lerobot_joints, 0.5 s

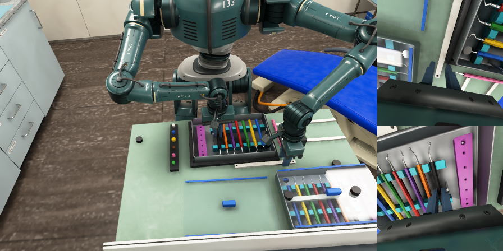R joints 71 11 -100 108 67 -84 -87, 310 26 875, 1 0 -100, 10 -99 0, 9. L joints 89 52 -115 105 -98 64 -28, 426 248 877, 0 -1 -100, -99 -11 1, 26. Torso joints 454. Base. Camera 995 27 1647, -68 -11 -72, -7 99 -8
{"right_j1.pos": 70.8, "right_j2.pos": 11.4, "right_j3.pos": -99.7, "right_j4.pos": 107.8, "right_j5.pos": 67.5, "right_j6.pos": -83.6, "right_j7.pos": -86.6, "right_grip.pos": 8, "left_j1.pos": 88.6, "left_j2.pos": 51.5, "left_j3.pos": -115.5, "left_j4.pos": 104.8, "left_j5.pos": -97.6, "left_j6.pos": 64.3, "left_j7.pos": -28.4, "left_grip.pos": 23, "t1.pos": 454.3, "forward.pos": 0.0, "left.pos": 0.0, "turn_left.pos": 0.0}

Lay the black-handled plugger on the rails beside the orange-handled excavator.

{"right_j1.pos": 70.8, "right_j2.pos": 11.3, "right_j3.pos": -99.7, "right_j4.pos": 107.9, "right_j5.pos": 67.4, "right_j6.pos": -83.6, "right_j7.pos": -86.5, "right_grip.pos": 0, "left_j1.pos": 87.0, "left_j2.pos": 51.6, "left_j3.pos": -116.0, "left_j4.pos": 103.8, "left_j5.pos": -99.0, "left_j6.pos": 62.8, "left_j7.pos": -29.2, "left_grip.pos": 23, "t1.pos": 454.3, "forward.pos": 0.0, "left.pos": 0.0, "turn_left.pos": 0.0}
